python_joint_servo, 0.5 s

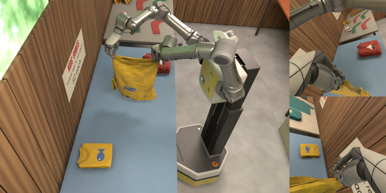R joints 109 67 -84 91 105 -61 17, 722 -211 508, 0 1 -100, 84 55 1, 0, tips 21 62 128, 29 62 137, 5 46 130, -11 52 132. L joints 155 40 -133 110 6 27 134, 447 -117 507, 0 0 -100, -31 95 0, 0, tips 19 -50 133, 28 -56 136, 5 -40 129, -11 -51 131. Torso joints 743. Base. Camera 877 1109 1590, -19 -64 -74, -97 23 4
right.servo_j([1.902, 1.163, -1.464, 1.594, 1.839, -1.069, 0.293])
right.gripper.move(0.000)
right.move_thumb(0.021, 0.062, 0.128)
right.move_index(0.029, 0.062, 0.137)
right.move_middle(0.005, 0.046, 0.130)
right.move_ring(-0.011, 0.052, 0.132)
left.servo_j([2.708, 0.706, -2.315, 1.923, 0.111, 0.472, 2.337])
left.gripper.move(0.000)
left.move_thumb(0.019, -0.050, 0.133)
left.move_index(0.028, -0.056, 0.136)
left.move_middle(0.005, -0.040, 0.129)
left.move_ring(-0.011, -0.051, 0.131)
torso.move(0.743)
base.move(0.000, 0.000, 0.000)

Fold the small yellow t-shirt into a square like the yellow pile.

right.servo_j([1.913, 1.266, -1.427, 1.534, 1.927, -1.166, 0.137])
right.move_thumb(0.023, 0.087, 0.110)
right.move_index(0.020, 0.033, 0.122)
right.move_middle(0.005, 0.045, 0.129)
left.servo_j([2.753, 0.560, -2.239, 1.763, 0.154, 0.540, 2.460])
left.move_thumb(0.024, -0.089, 0.107)
left.move_index(0.017, -0.026, 0.120)
left.move_middle(0.005, -0.038, 0.128)
left.move_ring(-0.012, -0.052, 0.131)
